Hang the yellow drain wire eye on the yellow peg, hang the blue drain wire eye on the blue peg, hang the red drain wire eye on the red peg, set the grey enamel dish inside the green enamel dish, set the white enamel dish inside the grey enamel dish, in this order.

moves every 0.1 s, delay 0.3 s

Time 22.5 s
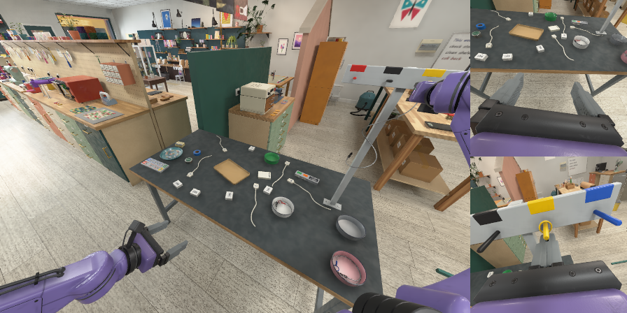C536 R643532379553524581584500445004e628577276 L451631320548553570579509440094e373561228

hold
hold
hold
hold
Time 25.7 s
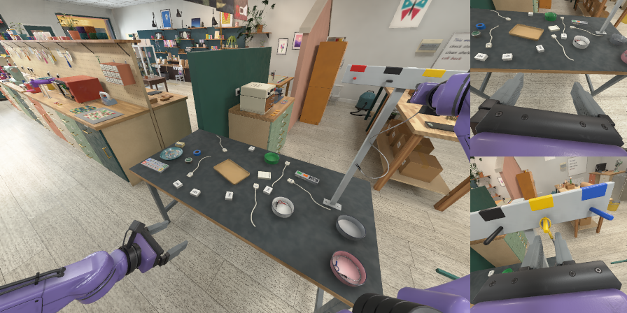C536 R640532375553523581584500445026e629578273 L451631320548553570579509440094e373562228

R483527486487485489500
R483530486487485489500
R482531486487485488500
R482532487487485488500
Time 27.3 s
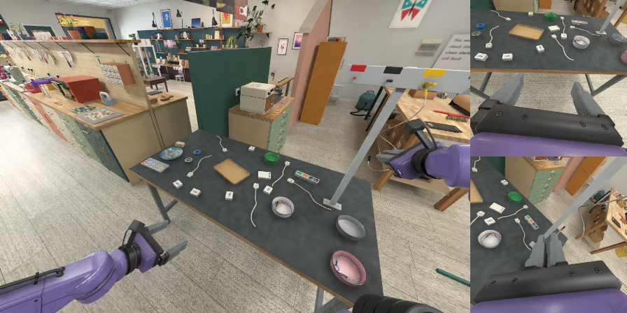C536 R615572352516552584578441522012e628590240 L451630320548553570579509440094e373561229

R489536490488484490500
R490536491488484490500
R491536491488483490500
R491536491488483490500e499489492
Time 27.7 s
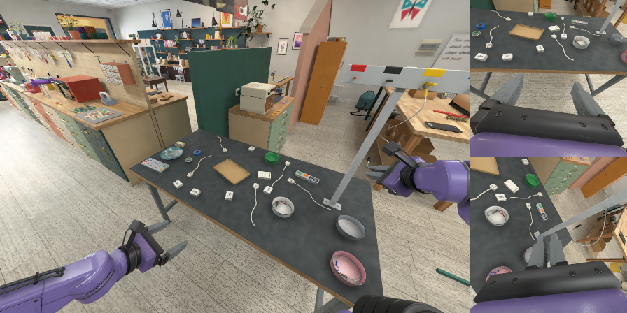C536 R610585348508562578562436545012e626590234 L451630320548553570579509440094e373561229

R493536490488483491500
R494536490489483491500
R495535490489483491500
R496535489489482492500
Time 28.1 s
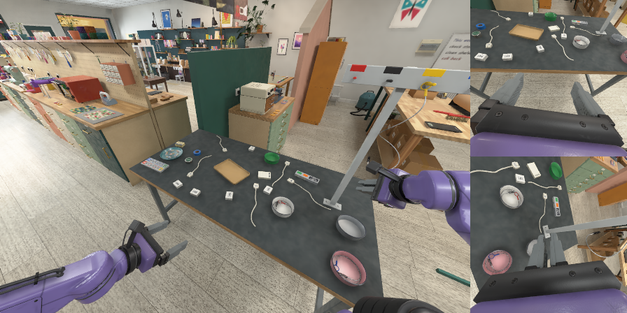C536 R607599345502573569542437565012e625588231 L451630320548553570579509440094e373561229

R497536489489482492500
R498536489490481492500
R499536488490481492500
R499536487490481493500
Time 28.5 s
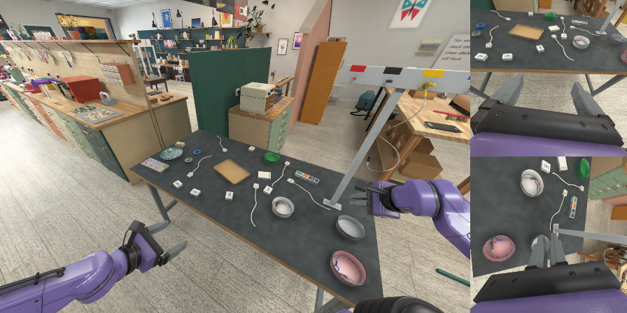C536 R605612341497582558519444581012e625585229 L451631320548553570579509440094e373562229

R500536487490481493500
R501535488490481493500
R502535487490481493500
R502536487491481494500
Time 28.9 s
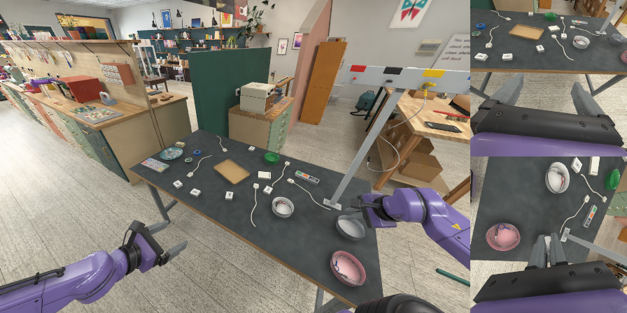C536 R604626337493589546493454588012e626581230 L451631320548553570579509440094e373562229

R502536487491481494500
R502535487491481494500
R502535487490481494500
R502535488490481494500
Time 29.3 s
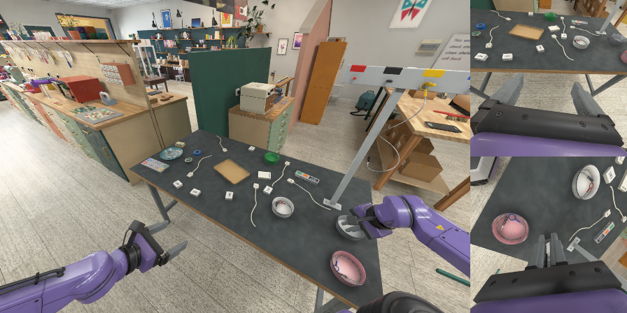C536 R605639332491594533467466588012e627578233 L451631320548553570579509440094e373562229

R503535487490480494500
R503535487491480494500
R503534487491480494500
R503534488491481494500
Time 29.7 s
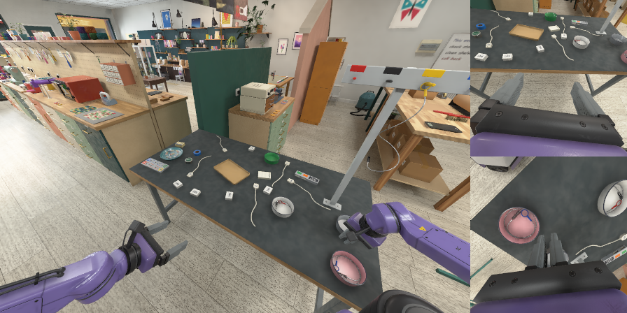C536 R605652328492598519444480581012e629575239 L451631320548553570579509440094e373562229

R504533488491481494500
R503525491493486496500
hold
hold
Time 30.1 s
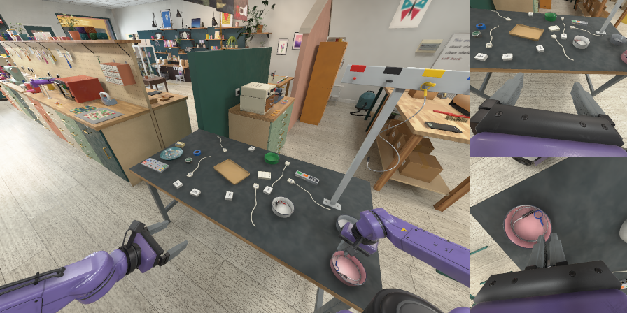C536 R607665323497600506425494565012e630573247 L451631320548553570579509440094e373562229

hold
hold
R499509500501499500500
R499519501
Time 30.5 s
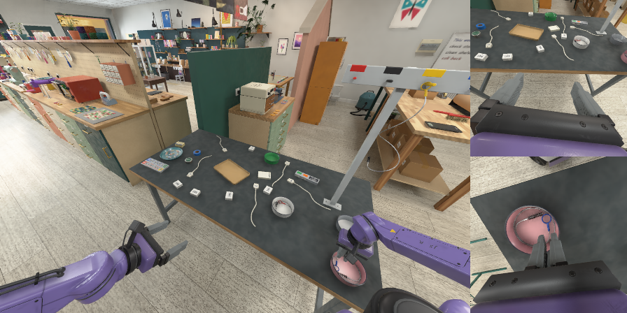C536 R607672320500600499417500556012e631573252 L451631320548553570579509440094e373562228

R500525501
R500524501
R500520500
R500517499
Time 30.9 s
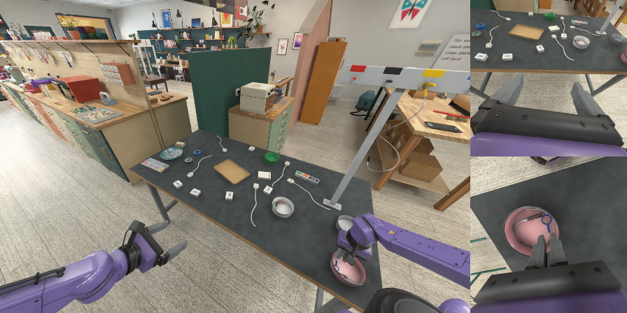C536 R607674321500600500416500555012e631574254 L451631320548553570579509440094e373562229

R499513499
R500510500
R500506501500499499500
hold
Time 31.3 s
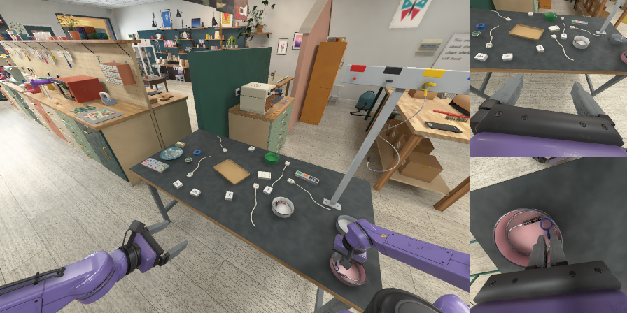C536 R607682321500600500416500555012e631576258 L451631320548553570579509440094e373562229

hold
hold
R500501500500500500488
hold
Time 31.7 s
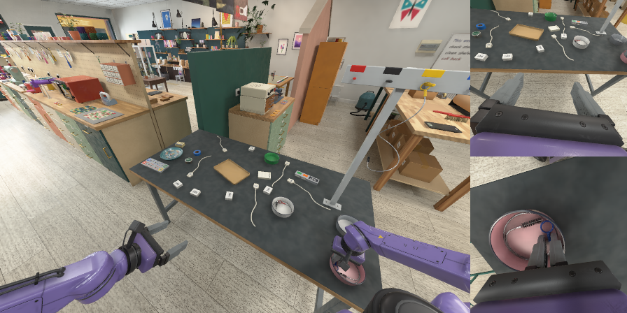C536 R607685321501600500416500554012e631577260 L451631320548553570579509440094e373562229

hold
hold
hold
hold
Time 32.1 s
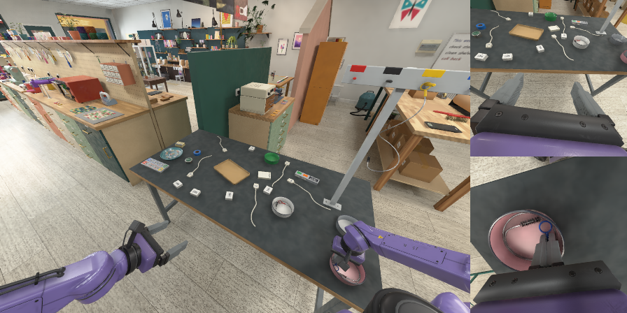C536 R607685321501600501416500554004e631577260 L451631320548553570579509440094e373562229

R500491499
R500480499500501500500e499492490
R500469500501505501500
R499463500502510501500
R498459502504515501500
R499458503506518501500
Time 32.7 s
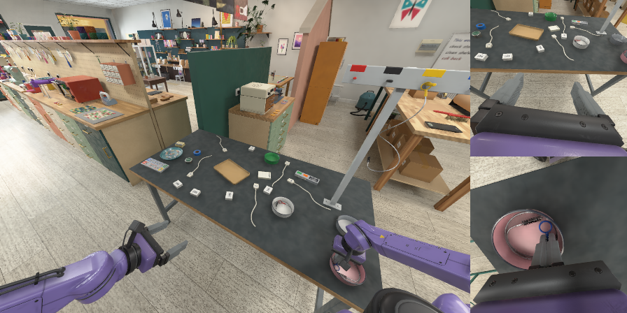C536 R607682321501600501416500555004e631576258 L451630320548553570579509440094e373561228

R499458503507520502500
R498457503507521502500
R498457503507522502500
R498458503508522501500
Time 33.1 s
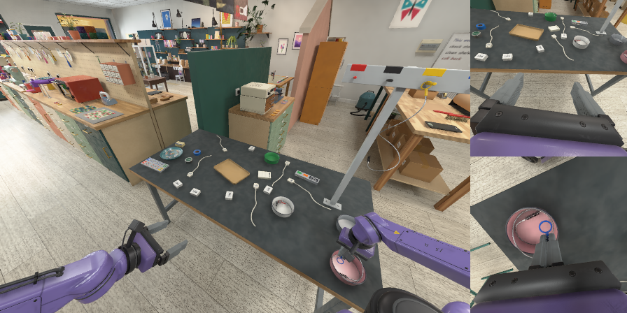C536 R607667321500600506426496567004e630572248 L451630320548553570579509440094e373561229

R499460503508521502500
R499460504507521502500
R499460505506521504500
R499460505505521505500
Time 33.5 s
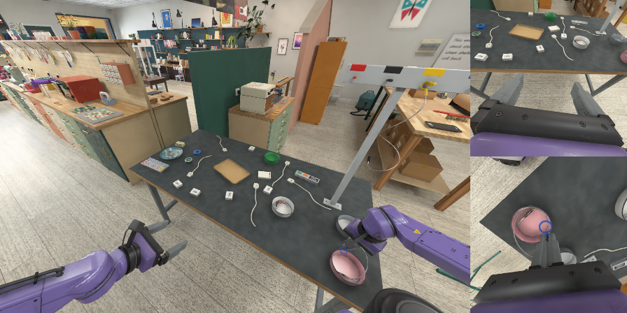C536 R606652322501599515447488584004e628571237 L451630320548553570579509440094e373561229

R501462506506521505500
R502462508507521504500
R502464509508521504500
R502464509508520505500
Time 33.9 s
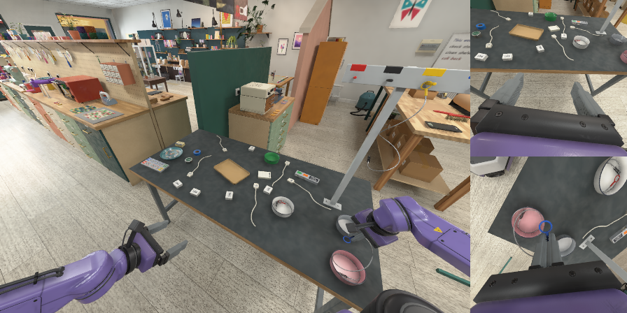C536 R606637324501597523471479593004e626573231 L451630320548553570579509440094e373561229

R504465510509520505500
R505465510509519505500
R505466510510519505500
R505467509511519505500
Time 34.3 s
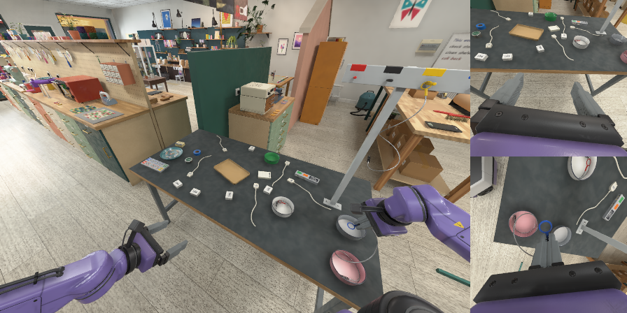C536 R607623327503595531498469595004e625575228 L451630320548553570579509440094e373561229

R506467509511519505500
R507467508511518505500e500506499
R508467508511518505500e500503501
R509468508512518506500
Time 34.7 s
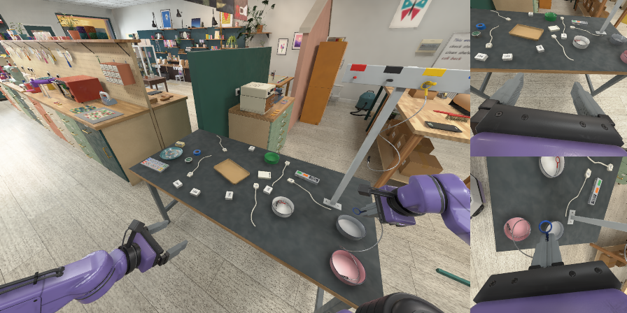C536 R608611330506591542523458588004e625578228 L451630320548553570579509440094e373561228

R509469508513517505500
R510470507514517504500
R511469507515516504500
R513468507515516505500
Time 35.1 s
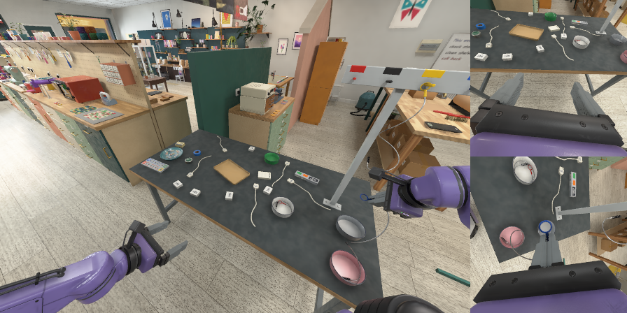C536 R611600333510585552546449573004e625582228 L451631320548553570579509440094e373562229

R515467508514516507500
R516465508513516508500
R518464509512516509500
R520464508512516510500
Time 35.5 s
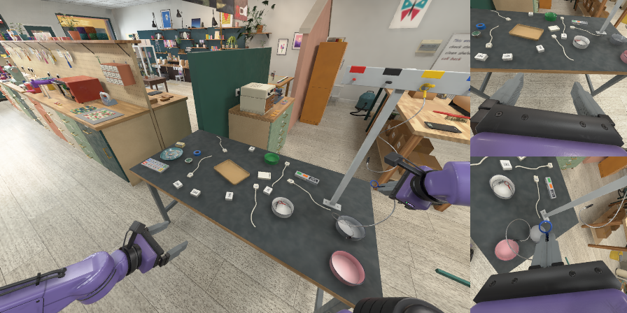C536 R615589336518575564562442552004e625585229 L451631320548553570579509440094e373562229

R521465509512516511500
R521466508512516510500e505495512
R520469508515514507500
R518472508517513504500
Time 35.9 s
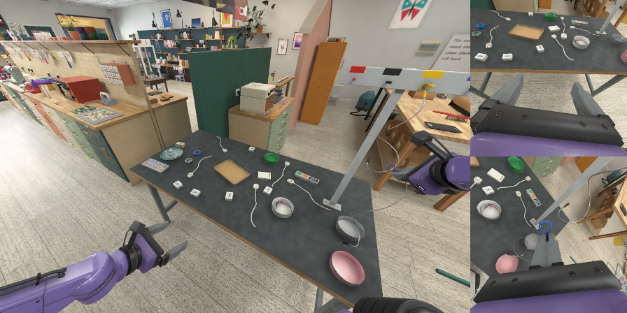C536 R622576339523567570578444528004e627586233 L451631320548553570579509440094e373562229

R518473508517513504500
R520472509515514507500
R521470509515514509500
R521470509515514509500
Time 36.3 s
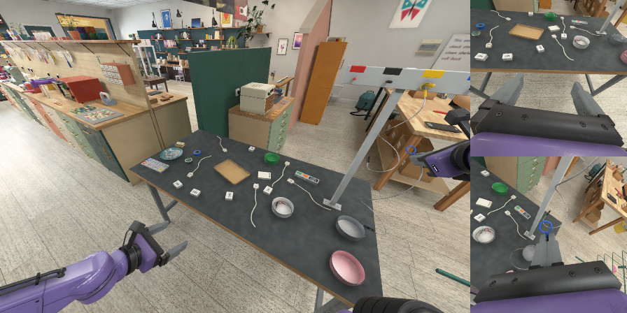C536 R629564342530557577586450504004e628586237 L451631320548553570579509440094e373562229

R521469508516514508500
R522467507516514508500
R523466506516514508500
R523465505516513508500
